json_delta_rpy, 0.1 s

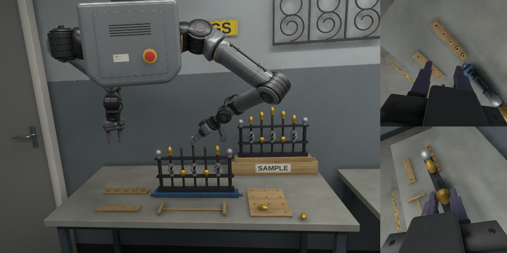R 276 -231 1062, 37 67 -64, 87 -49 0, 26. L 344 162 1074, 19 7 -98, 37 -93 0, 44. Base. Camera -1088 -66 1468, 97 -11 -24, -12 -99 -6

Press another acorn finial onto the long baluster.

{"right": {"position": {"x": -1.1, "y": -0.7, "z": -1.4}, "rotation": {"roll": -0.3, "pitch": 0.3, "yaw": 0.1}, "grip": 0.00}}
